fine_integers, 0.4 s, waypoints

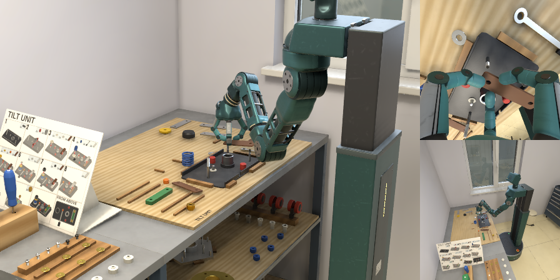R 467 -257 858, -3 0 -100, -100 0 3, 30, tips 0 -18 132, 22 13 135, -24 14 137. Base. Camera -614 1667 1629, 49 -81 -33, -86 -52 0
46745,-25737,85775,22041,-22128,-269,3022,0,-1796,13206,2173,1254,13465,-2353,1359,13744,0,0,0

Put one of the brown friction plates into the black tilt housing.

47042,-26239,85574,22440,-22648,-637,1572,0,-1784,13199,1253,722,13033,-1171,640,12960,12,0,-1
